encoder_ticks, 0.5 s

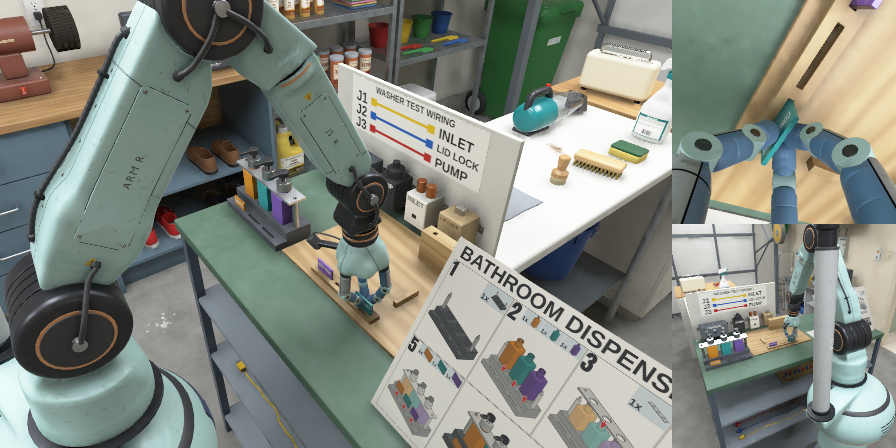R joints 17 25 122 3 22 -6, 418 -128 44, 11 -3 -99, 97 -23 12, 4, tips 0 -13 147, 6 4 147, -8 5 147. Torso joints 319. Base. Camera -121 -491 679, 63 51 -59, 63 -78 1
2240,2330,3438,2084,2303,1975,4,0,-13,147,6,4,147,-8,5,147,319,0,0,2048

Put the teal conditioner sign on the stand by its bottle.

2241,2296,3433,2080,2342,1979,0,0,-6,145,2,1,144,0,0,144,319,0,0,2048
